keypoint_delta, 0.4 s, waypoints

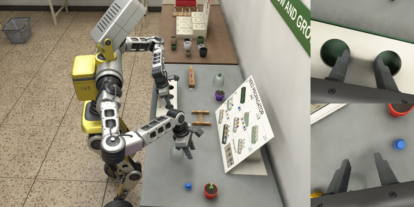R 144 943 751, 35 93 -11, -30 0 -95, 44. L 65 1006 1172, 31 95 -1, -6 1 -100, 42. Base. Camera 1065, -1 66 75, 100 2 0

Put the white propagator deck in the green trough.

L500504500501500510500500490 B500500500
